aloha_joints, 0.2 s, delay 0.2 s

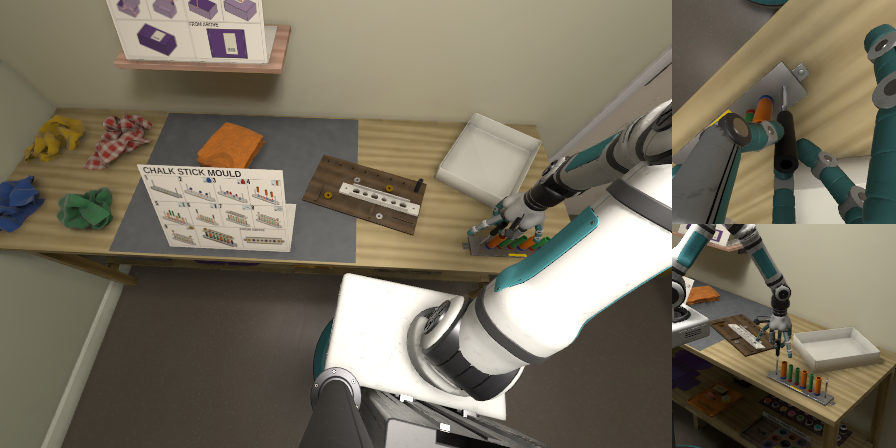R joints 29 25 123 1 31 -35, 441 -211 165, 1 0 -100, 100 9 1, 14, tips 0 -14 146, 93 -30 143, 10 13 146, -8 11 146, -94 -30 143. Torso joints 770. Base. Head 12 64. Camera 2 198 895, 43 9 -90, 21 -98 0
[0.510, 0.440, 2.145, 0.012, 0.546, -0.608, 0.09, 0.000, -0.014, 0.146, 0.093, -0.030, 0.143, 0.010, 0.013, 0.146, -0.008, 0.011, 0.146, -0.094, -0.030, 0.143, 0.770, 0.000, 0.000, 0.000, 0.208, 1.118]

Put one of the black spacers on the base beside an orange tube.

[0.513, 0.463, 2.128, 0.018, 0.558, -0.643, 0.00, 0.000, -0.009, 0.143, 0.093, -0.030, 0.142, 0.007, 0.010, 0.144, -0.006, 0.008, 0.143, -0.094, -0.030, 0.143, 0.770, 0.000, 0.000, 0.000, 0.207, 1.118]
